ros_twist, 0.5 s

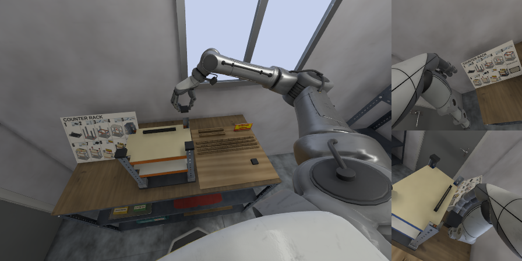R 615 -176 1216, -1 4 -100, 24 97 4, 32, tips 15 28 134, 25 76 135, 7 77 135, -11 71 131. L 537 442 1433, 0 0 -100, -100 0 0, 104, tips 9 10 133, 25 -112 135, 7 -113 135, -11 -113 131. Base. Head -23 47. Camera 129 -30 1599, 63 -27 -73, -39 -92 0

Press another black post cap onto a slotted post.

right_twist: {linear: {x: -0.049, y: 0.007, z: -0.051}, angular: {x: 0.00, y: 0.00, z: -0.03}}
right_gripper: {position: 0.018}
right_thumb: {thumb_x: 0.000, thumb_y: 0.000, thumb_z: 0.000}
right_index: {index_x: 0.002, index_y: 0.001, index_z: 0.000}
right_middle: {middle_x: 0.000, middle_y: 0.000, middle_z: 0.000}
right_ring: {ring_x: 0.000, ring_y: 0.000, ring_z: 0.000}
left_twist: {linear: {x: -0.001, y: -0.001, z: 0.000}, angular: {x: 0.00, y: 0.00, z: 0.00}}
left_gripper: {position: 0.104}
left_thumb: {thumb_x: 0.000, thumb_y: 0.000, thumb_z: 0.000}
left_index: {index_x: 0.000, index_y: 0.000, index_z: 0.000}
left_middle: {middle_x: 0.000, middle_y: 0.000, middle_z: 0.000}
left_ring: {ring_x: 0.000, ring_y: 0.000, ring_z: 0.000}
cmd_vel: {linear: {x: 0.000, y: 0.000}, angular: {z: 0.000}}
head: {pan: 0.00, tilt: 0.00}
